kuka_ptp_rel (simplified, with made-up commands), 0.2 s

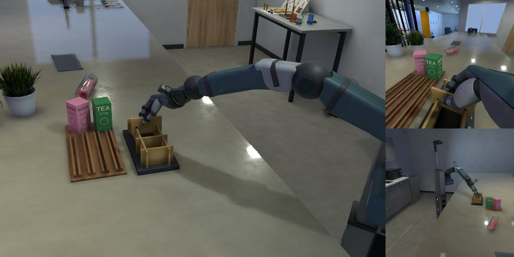R joints 93 63 50 15 53, 58 -836 1102, 46 -41 -79, -67 -74 0, 2, tips 15 38 124, 23 55 125, 6 55 125. Torso joints 763. Base. Camera 1008 -161 1712, -78 -40 -48, -48 88 5

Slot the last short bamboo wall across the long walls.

PTP_REL {A1 -0.02, A2 0.37, A3 0.17, A4 -0.55, A5 0.01}
GRIP(0.1)
